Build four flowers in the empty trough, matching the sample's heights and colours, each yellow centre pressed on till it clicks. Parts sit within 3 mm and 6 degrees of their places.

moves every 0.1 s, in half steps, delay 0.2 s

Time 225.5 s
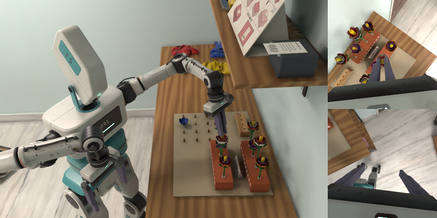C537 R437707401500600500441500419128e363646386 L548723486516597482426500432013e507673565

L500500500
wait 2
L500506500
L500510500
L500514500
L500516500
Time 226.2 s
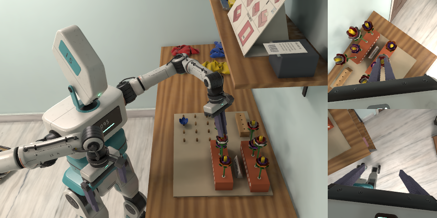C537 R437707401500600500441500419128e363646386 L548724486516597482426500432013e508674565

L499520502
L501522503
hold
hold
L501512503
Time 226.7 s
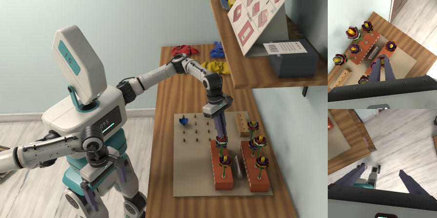C537 R436707401500600500441500419128e363646386 L548725485517597481426500432013e508675566

L501506503
L501502503
L501500503
hold
hold
L500498500502500501500
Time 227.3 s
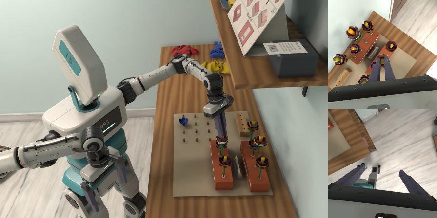C537 R437707401500600500441500419128e363646386 L548725486516597482426500432013e508674566

hold
hold
L499500502502500501508
L500498500
L501498496499500497500
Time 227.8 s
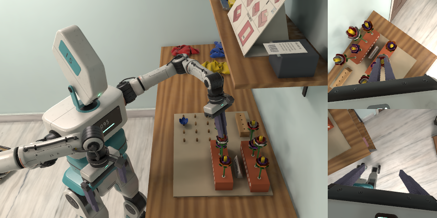C537 R437707401500600500441500419128e363646386 L548725486516597482426500432013e508674565

L504498493497500495500
L505498491495500494508
L505498491494500494500
L504500493494500494500
L504502495
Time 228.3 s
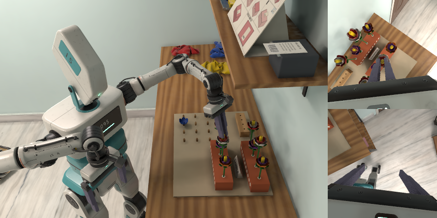C537 R437707401500600500441500419128e363646386 L549724485518596481426501432014e508674565

hold
hold
hold
L500502500500500500518
hold
L500500500
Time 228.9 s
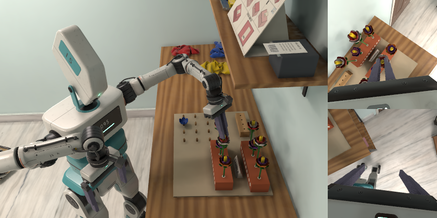C537 R437707401500600500441500419128e363646386 L550724483521595478426501432014e508675566

hold
hold
hold
L497490503e494490505
L494476506
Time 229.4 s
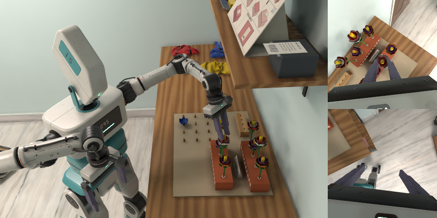C537 R437707401500600500441500419128e363646386 L550725483521595478426501432032e508675566

L486458510
L478448516500500500540
L459454523505498504540
L441466528512498510540
L433478525515500513540
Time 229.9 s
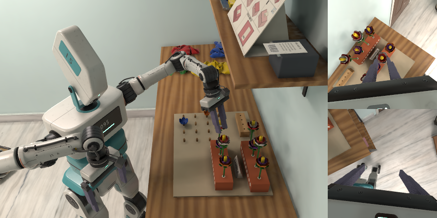C537 R437707401500600500441500419128e363646386 L547716486521595478426501432032e506672568

L434488523512500514540e493484502
L450494520509500511540
L468498515508500507540
L483500507505500504540
L496500501501500503540
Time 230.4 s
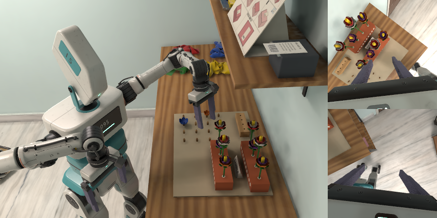C537 R437707401500600500441500419128e363646386 L530711493511599489427501432072e504668569

L500500500499500502540
L500500500500500500529
hold
hold
hold
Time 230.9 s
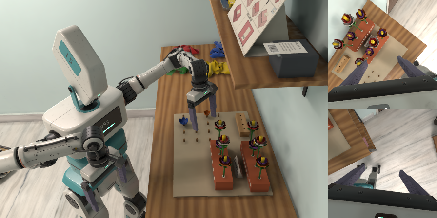C537 R437707401500600500441500419128e363646386 L529711493510599490427501432118e504668569

hold
L507506490501500503500
L518512476501500503460
L530522459505500504460
L541528444506500506460
L549534431506500506500
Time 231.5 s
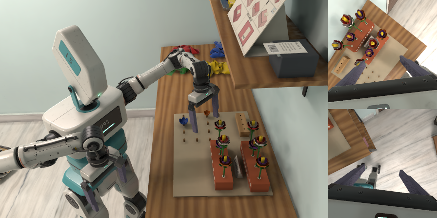C537 R437707401500600500441500419128e363646386 L531712491509599491427500432128e505668566

L553538426506500506460e513500399
L551544430508500507460e506504393
L548552435506500506460
L536560453505500504477
L521562473504500501500
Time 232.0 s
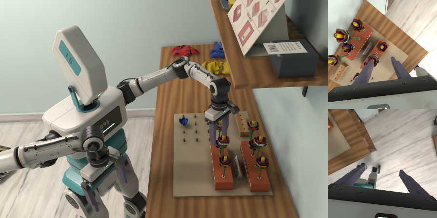C537 R437707401500600500441500419128e363646386 L543721473501600498427500432055e509668541

L510552488
L504536495
L502518501500500500500
hold
hold
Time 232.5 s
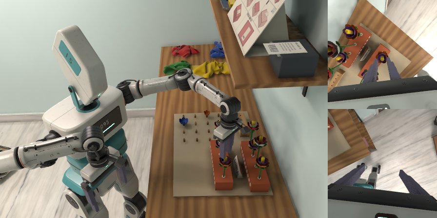C537 R437707401500600500441500419128e363646386 L548735466499600502427500432032e510675529

hold
L501508498
L501514498
L500518500
L500516500501500498500
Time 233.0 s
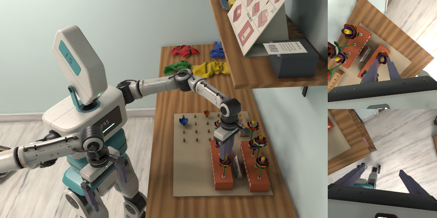C537 R437707401500600500441500419128e363646386 L549737466499600502427500432032e510676529

hold
hold
L500500500
L500500500500500500468
hold
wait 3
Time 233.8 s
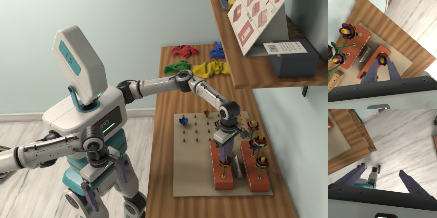C537 R437707401500600500441500419128e363646386 L549740466499600502427501432032e511677529

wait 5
L500500500500500500508
L500498500
L500498500496500499500
L500498500493500496500
L499498502492500493500
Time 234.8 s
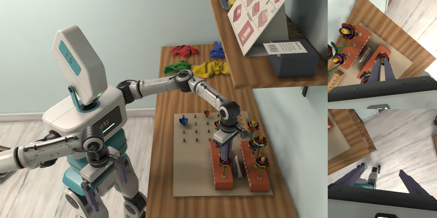C537 R437707401500600500441500419128e363646386 L549740466500600502427501432013e511677529

L499498502492500493508
L499500502493500496500
L500502500497500497500
hold
hold
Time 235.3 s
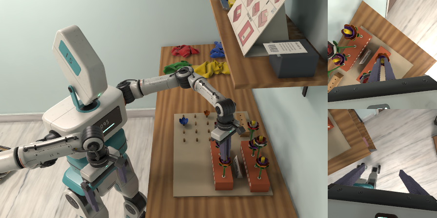C537 R437707401500600500441500419128e363646386 L548740466505600495427500432014e512677537

L500502500
hold
hold
hold
L500500500498500499518
hold
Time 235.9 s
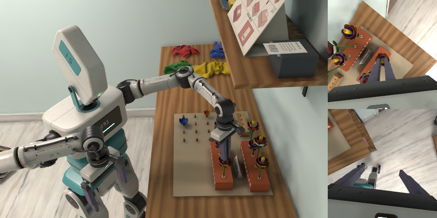C537 R437707401500600500441500419128e363646386 L548740466505600495427500432014e512677537

hold
hold
hold
hold
hold
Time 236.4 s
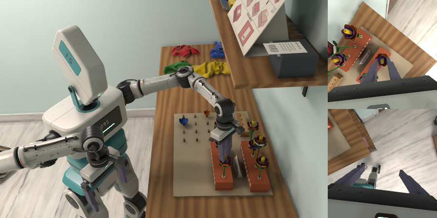C537 R437707401500600500441500419128e363646386 L548740466505600494427500432032e512677538

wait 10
L500484500e497486495
L500466500
L497440503
L493422510500500500540
L478418529499500497540
L463428551497500497540e488466563
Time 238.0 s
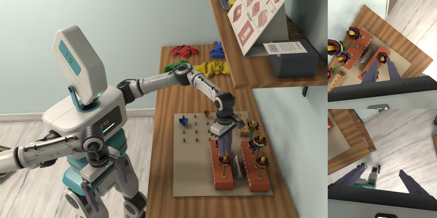C537 R437707401500600500441500419128e363646386 L548730467505600494427500432032e511673537

L451446570497500497540e487476588
L444460579496500499540e487490594
L445468575496502499540e484500589
L451474570498502499540e482504576
L462482553500500500528
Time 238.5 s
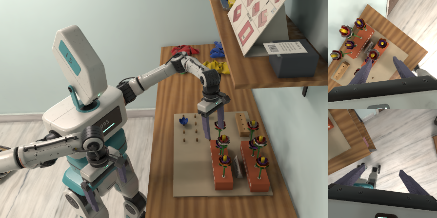C537 R437707401500600500441500419128e363646386 L536714483509599491427500432090e507667555

L475488534500500500500
L487494515
hold
hold
L500502500
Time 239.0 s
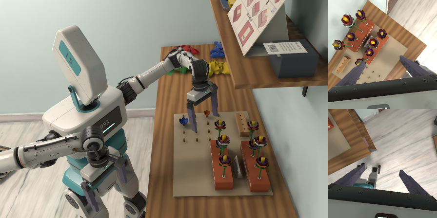C537 R437707401500600500441500419128e363646386 L529710493510599490426500433128e504668569

hold
hold
hold
hold
hold
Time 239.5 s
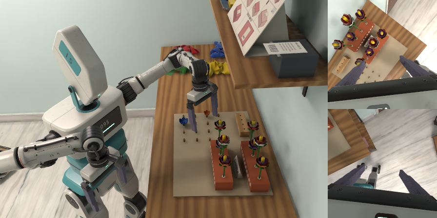C537 R437707401500600500441500419128e363646386 L529711493509599490426500433128e504668569

hold
hold
hold
hold
hold
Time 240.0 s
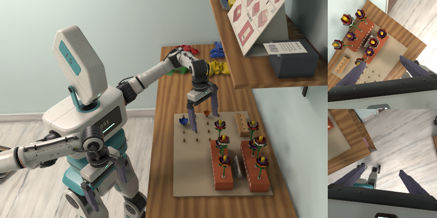C537 R437707401500600500441500419128e363646386 L529711493509599490426500433128e504668569

done
